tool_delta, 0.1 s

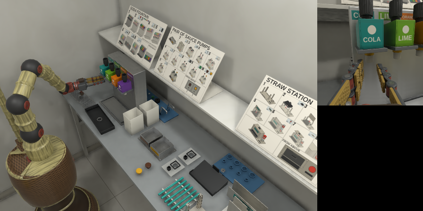R -446 1178 1664, 93 0 38, 38 -1 -93, 31. Base. Camera 1398, -1 65 76, 100 2 0

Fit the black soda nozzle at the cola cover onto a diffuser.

R511508460507500500512 B500500500
